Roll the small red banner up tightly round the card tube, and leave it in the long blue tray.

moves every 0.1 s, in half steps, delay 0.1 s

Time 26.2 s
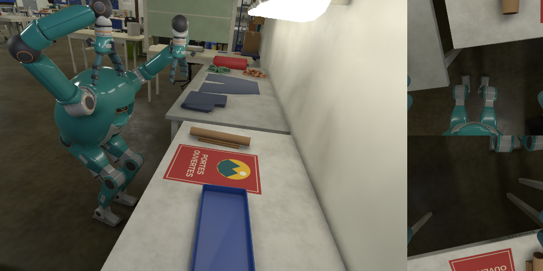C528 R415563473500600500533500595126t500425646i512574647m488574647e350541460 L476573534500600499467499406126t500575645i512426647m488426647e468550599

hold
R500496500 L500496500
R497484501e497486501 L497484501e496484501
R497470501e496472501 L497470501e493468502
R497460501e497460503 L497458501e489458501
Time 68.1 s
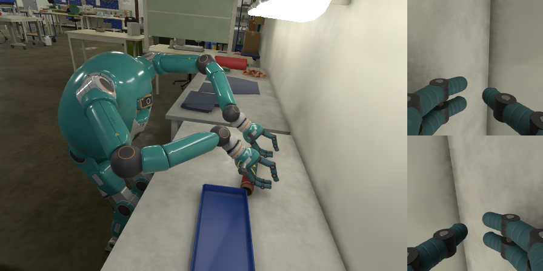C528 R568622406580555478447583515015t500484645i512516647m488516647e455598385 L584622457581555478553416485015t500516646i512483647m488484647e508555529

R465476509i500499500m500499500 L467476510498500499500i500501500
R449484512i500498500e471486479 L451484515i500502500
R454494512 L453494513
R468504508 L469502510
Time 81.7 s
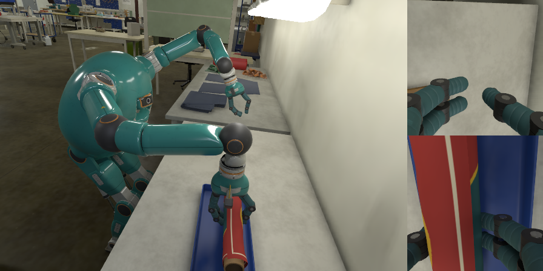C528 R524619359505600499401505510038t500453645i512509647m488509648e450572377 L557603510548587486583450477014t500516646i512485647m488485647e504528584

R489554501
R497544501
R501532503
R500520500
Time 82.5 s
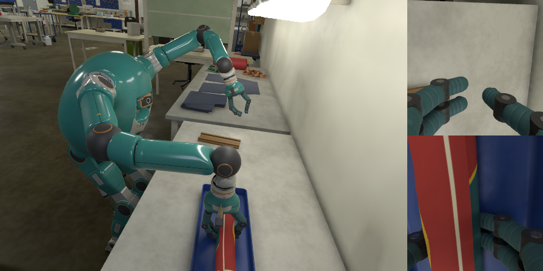C528 R522633359506600500401506510038t500453645i512508647m488508647e446577375 L557603511548587486583450477014t500516646i512485647m488485647e504528584

hold
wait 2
R501502498t500518499i500492496m500490495
R503500499t500512500i500509500m500508500
R505498498t500506500i500525500m500521500
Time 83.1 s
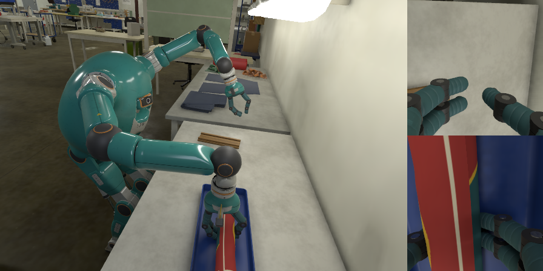C528 R522633359506600500401506510038t500454645i512510647m488509648e446577375 L557603510548587486583450477014t500516646i512485647m488485647e504528584

R507498498t500502500i500523500m500526499
R506498500i500525499m500524499
R506498500i500514499m500519498
R508498501m500509499
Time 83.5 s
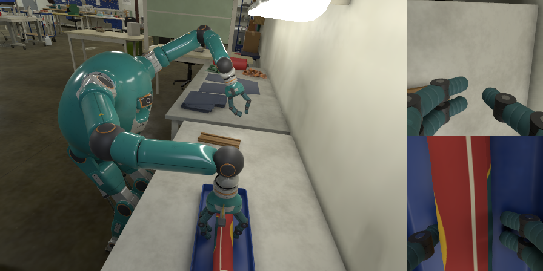C528 R523632359505600500401505510061t500458645i512537647m488536647e448577376 L557603510548587486583450477014t500516646i512485647m488485647e504528584

R508500501i500502500m500503500
R504500499
Rm500499500
Rm500499500
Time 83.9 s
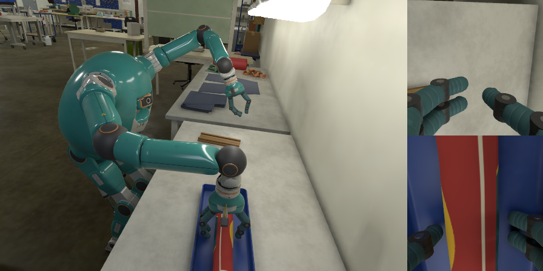C528 R525632359506600500401506510066t500458645i512541647m488541646e449577377 L557603510548587486583450477014t500516646i512485647m488485647e504528584

hold
R500496500
R500480500
R500458500
R498436499
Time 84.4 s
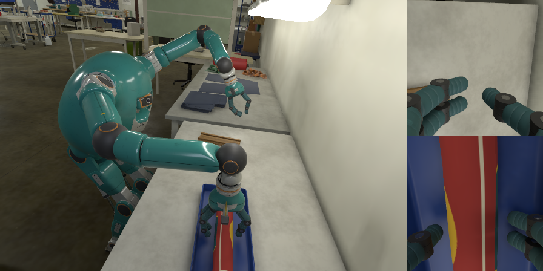C528 R525629359506600500401506510066t500458645i512541647m488541646e449577377 L557603510548587486583450477014t500516646i512485647m488485647e504528584

R494424500
R474426502
R450434504
R428444505
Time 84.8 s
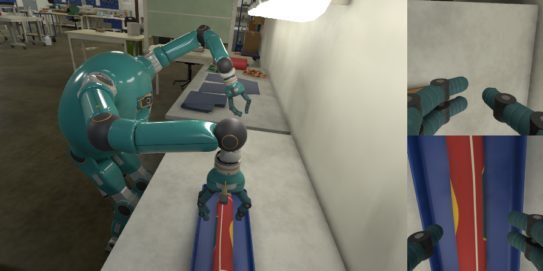C528 R521613359506600499401506510066t500458645i512541647m488541646e447570376 L557603510548587486583450477014t500516646i512485647m488485647e504528584

R419452508
R421460509
R430464507
R447472505
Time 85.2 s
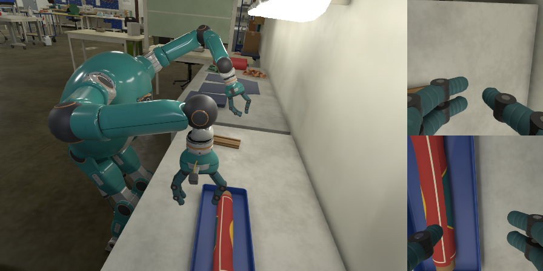C528 R502602361506600499401506510066t500458645i512541647m488541646e426560370 L557603510548587486583450477014t500516646i512485647m488485647e504528584

R465482503
R483492500
hold
hold
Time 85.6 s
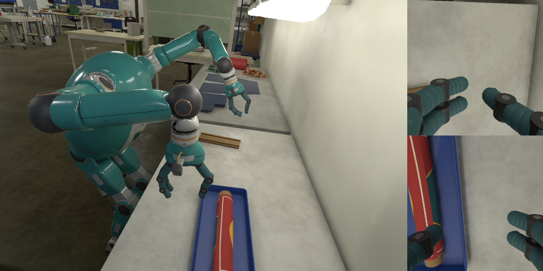C528 R497600361506600499401506510066t500458645i512541647m488541646e421557370 L557603510548587486583450477014t500516646i512485647m488485647e504528584

hold
hold
hold
hold
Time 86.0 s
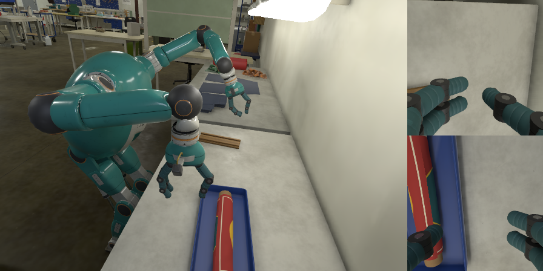C528 R497600361506600500401506510066t500458645i512541647m488541646e421557370 L557603510548587486583450477014t500516646i512485647m488485647e504528584

hold
hold
hold
hold
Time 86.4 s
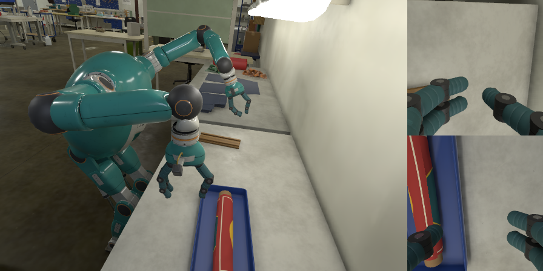C528 R497600361506600500401506510066t500458645i512541647m488541646e422557370 L557603510548587486583450477014t500516646i512485647m488485647e504528584

done
